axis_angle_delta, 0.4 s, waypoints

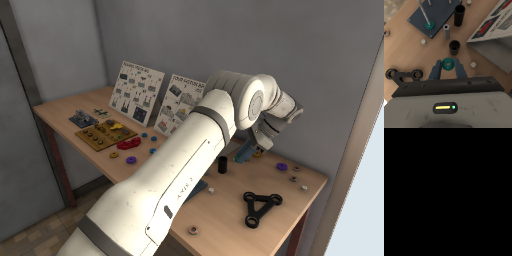R 693 97 83, -36 48 -80, 80 60 0, 32. Base. Camera 46 -217 571, 68 56 -47, 63 -78 -1

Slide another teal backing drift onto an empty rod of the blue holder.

position: -5.4 2.7 8.3; rotation: 0.01 0.02 1.00 19.7; gripper: 2.7
base: 0.0 0.0 0.0
